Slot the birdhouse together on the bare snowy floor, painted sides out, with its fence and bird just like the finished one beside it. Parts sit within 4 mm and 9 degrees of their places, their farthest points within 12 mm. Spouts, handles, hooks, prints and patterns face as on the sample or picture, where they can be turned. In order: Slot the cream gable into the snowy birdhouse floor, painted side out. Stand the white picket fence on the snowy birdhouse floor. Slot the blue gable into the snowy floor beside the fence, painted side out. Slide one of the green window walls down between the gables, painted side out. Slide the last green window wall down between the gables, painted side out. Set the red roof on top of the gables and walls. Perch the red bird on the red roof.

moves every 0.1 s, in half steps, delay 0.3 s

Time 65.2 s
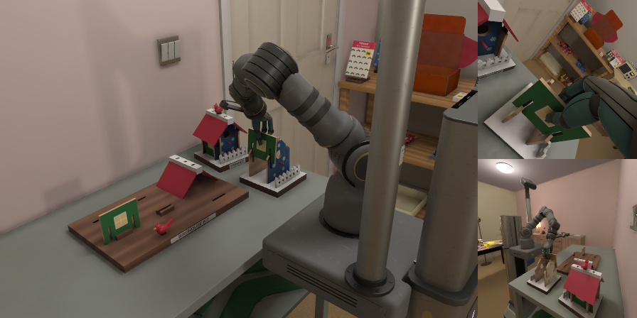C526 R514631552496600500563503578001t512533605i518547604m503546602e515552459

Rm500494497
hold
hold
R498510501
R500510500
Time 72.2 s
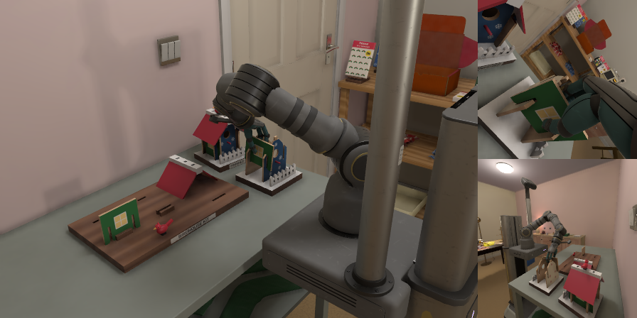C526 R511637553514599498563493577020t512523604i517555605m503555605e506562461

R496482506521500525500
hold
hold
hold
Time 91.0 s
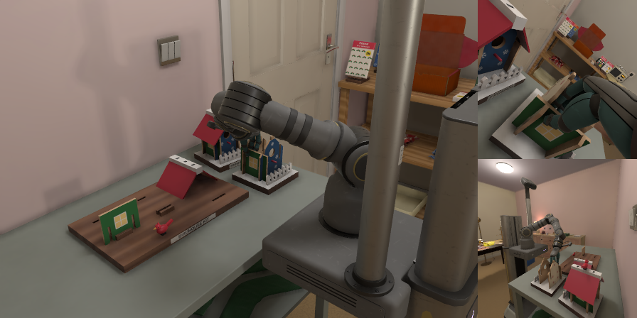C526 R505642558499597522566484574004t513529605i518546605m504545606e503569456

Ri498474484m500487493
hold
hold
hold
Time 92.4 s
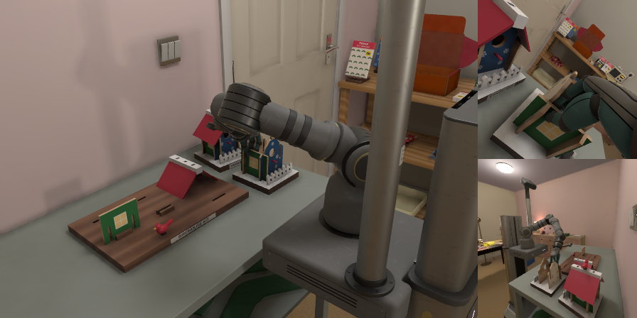C526 R505643558500597522566483573000t513533603i517545605m503545605e502570457

hold
hold
hold
hold
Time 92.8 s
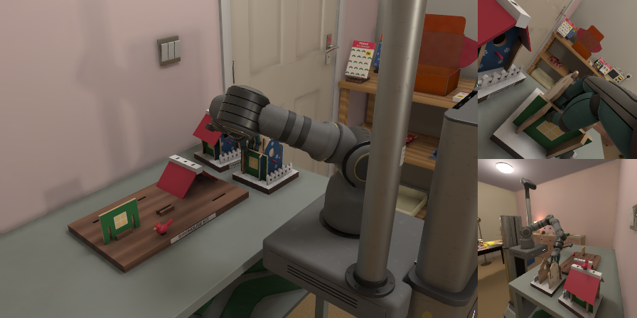C526 R505643559502598522565482573000t513533603i517545605m503545605e501571457

R499512503t502519492i499486494m501493497
R501502502t500499500i500499500m500499500
Ri501501500m500501500
R503500501t501498500i501501500
R505498497i501502499m500502499
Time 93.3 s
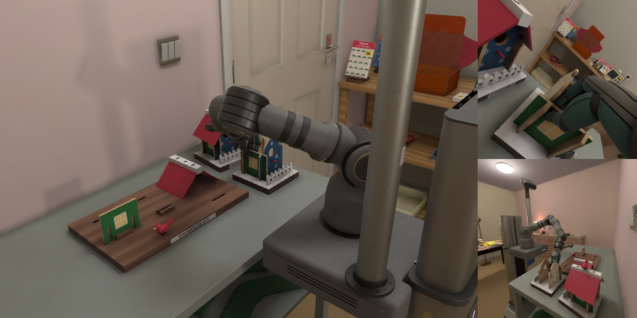C526 R505644559503598521565482574000t513534603i517546605m503545605e501572458

R507496496t500498500i500502500m500502500
R507496496t500492501i500509500m500509500
Rt499490501i500507500m500508500
Rt500494501m501506500
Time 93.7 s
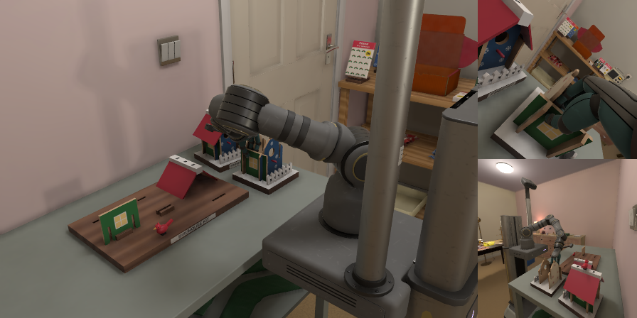C526 R505644559503598520565483574004t513531603i517548605m503547605e502571458

hold
hold
R500488500t500499500i501502500m500502500
R500474500
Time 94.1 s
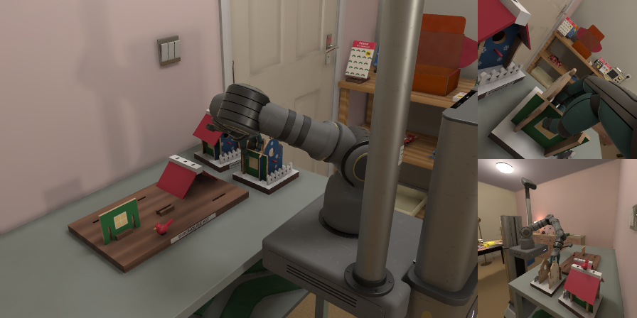C526 R506643558503598520565483574019t513523604i517555605m503555605e502570457

R499454498
R496442493500496500500i500501500
R485438474497488499500
R469442451496476497500
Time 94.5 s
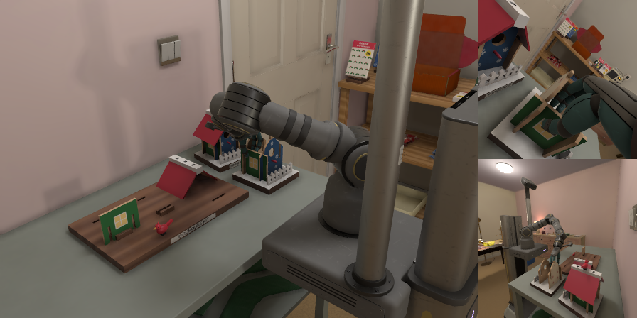C526 R506641558503598520565483574023t513522604i518557605m503557605e502570457

R450454426493466495500
R433468410492458493500
R423480402490452494500
R416490401492450493500
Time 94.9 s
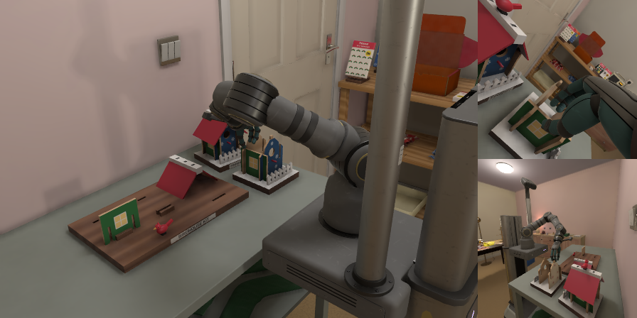C526 R503632554502598520560483578024t513522604i518558605m503558605e505564452

R410494404491448491500
R407498406491448491500
R403500407491448491500
R401502408493448490500
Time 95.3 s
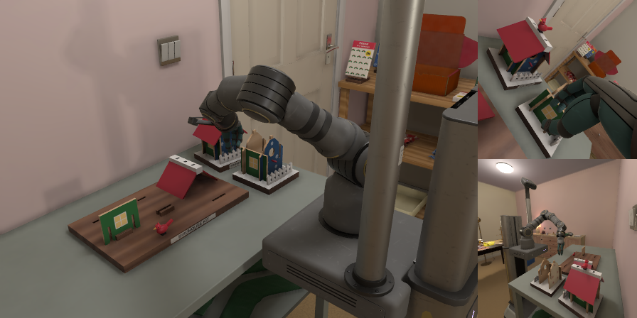C526 R491629539501599516538485591024t513522604i518558605m503558605e512558442

R401502408493448490500
R399502409495448489500
R399502412495448489500
R398502414496448488500
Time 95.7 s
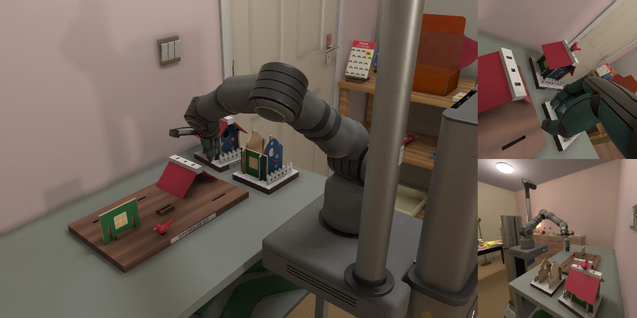C526 R476629525503599513512487599024t513522604i518558605m503558605e517555436

R396502415496448488500
R396502415497448490500
R394500416497448490500
R394500416497448490500
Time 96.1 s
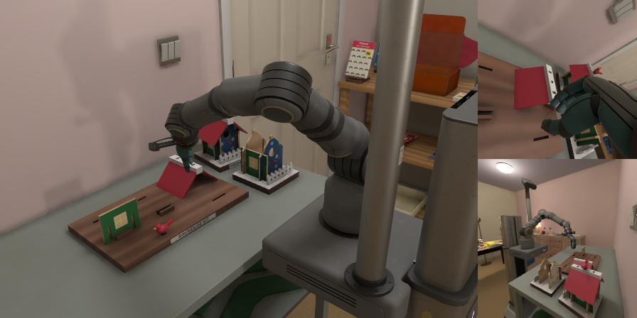C526 R460629512506599511484490598024t513522604i518558605m503558605e519555433

R397500417499448489500
R398500419499448489500
R403502421502450490500
R409502424502454490500
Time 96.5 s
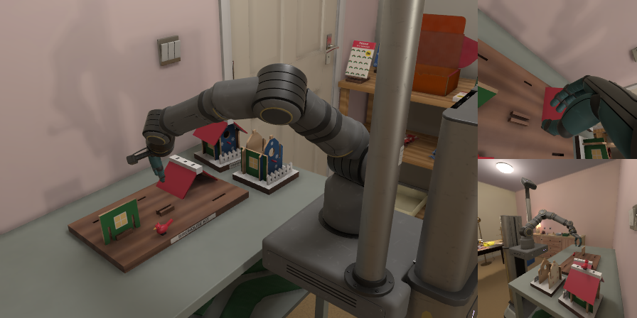C526 R446629501508599512461492592024t513522604i518558605m503558605e518556434

R423506433503458492500
R438512446501466493500
R457520463500476496500
R476526478499486498500
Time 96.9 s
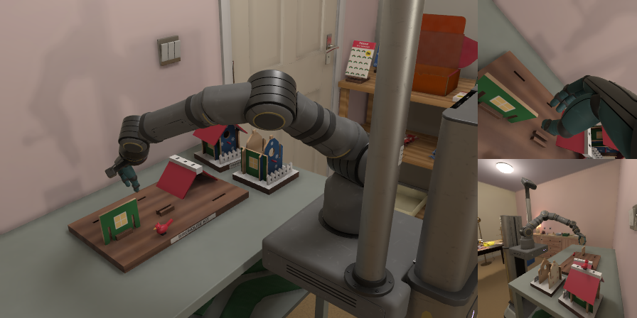C526 R429630487511598516436495576024t513522604i518558605m503558605e514559436

R489520492
R496514497
hold
hold
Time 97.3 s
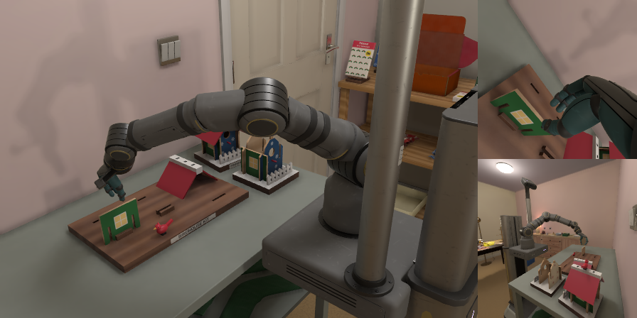C526 R422633481512598518426497567024t513522604i518558605m503558605e510563437

hold
R501498502
R501500502
R500508504
R500520504
R501534506
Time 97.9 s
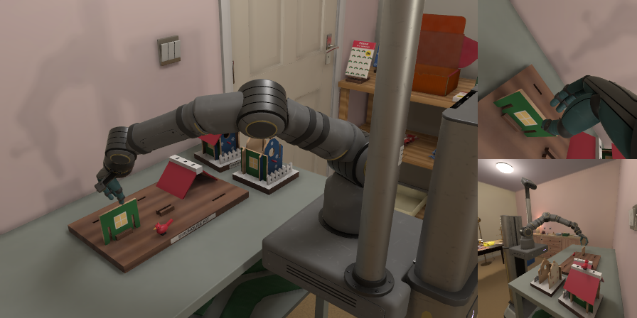C526 R422634481511598517426497567024t513522604i518558605m503558605e510563437

R500542504
R502540504
R501534502
R501522502
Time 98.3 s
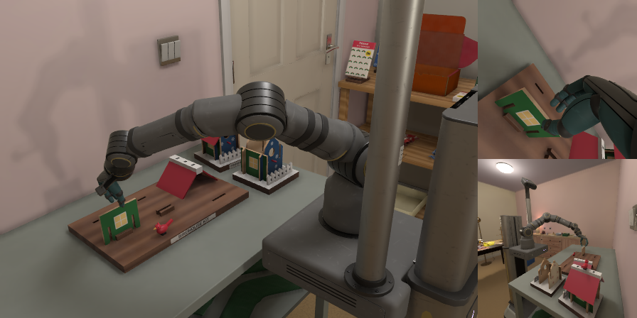C526 R422637481511598517426497567024t513522604i518558605m503558605e509564437

hold
hold
hold
hold
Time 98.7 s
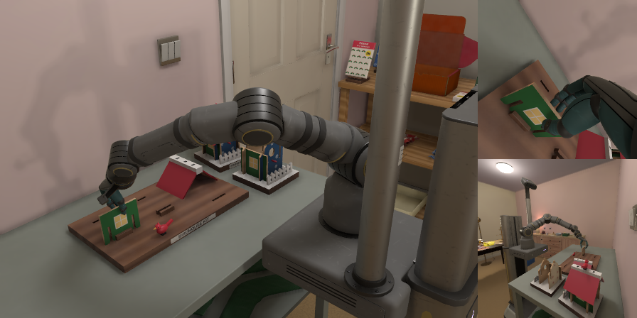C526 R422642481511598517426497567024t513522604i518558605m503558605e508567437

Rt500506501i501496501m500496501
Rt500507500i501495500m500494499
Rt501508500i500494500m500494499
Rt502510498i499493498m500493498
Rt502510498i499493498m500494498
Ri499493498m500494498
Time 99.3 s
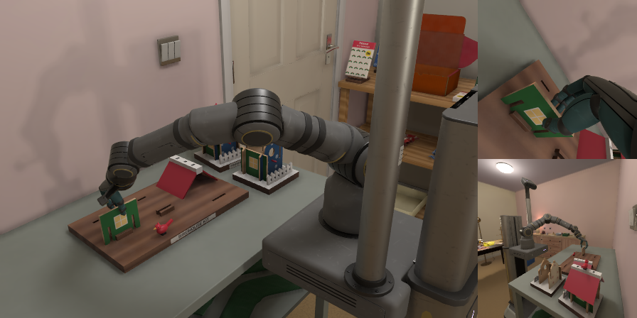C526 R422643481511598517426497567020t513524605i518556606m503556605e508567437

Rt501508498i500494498m501494498
Rt500510498m501494498
Rt500511497i500494498m501494498
Rt500513496m500493497
